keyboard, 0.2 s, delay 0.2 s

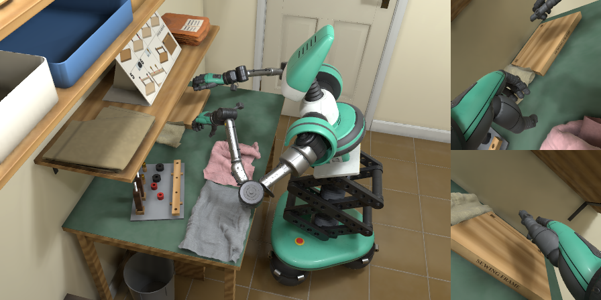R -107 1191 1703, -50 86 4, -86 -50 10, 0, tips 65 96 80, 23 80 105, 4 84 111, -13 78 106, -32 69 91. L -77 1192 1428, -14 98 12, 70 18 -70, 42, tips 15 -18 124, 21 -75 126, 4 -75 125, -13 -75 122, -27 -78 109. Base. Camera 1286, 0 67 74, 100 0 0

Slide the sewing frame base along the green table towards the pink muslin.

R> a16 f6 w1 q1 l1
